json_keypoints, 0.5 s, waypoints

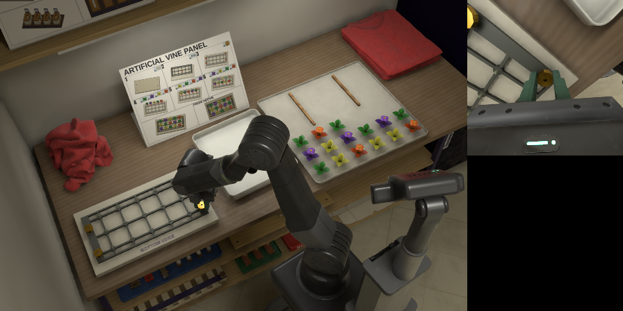R 448 197 46, 0 0 -100, -77 -64 0, 25. Base. Camera -438 561 1520, 53 -30 -79, -55 -84 -5
{"arm": {"points": [448.7, 197.8, 166.1, 465.9, 211.9, 46.0, 431.1, 183.0, 46.2]}, "base": [0.0, 0.0, 0.000]}

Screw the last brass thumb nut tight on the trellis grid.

{"arm": {"points": [447.7, 197.7, 165.5, 466.2, 190.3, 45.6, 430.0, 205.3, 45.5]}}
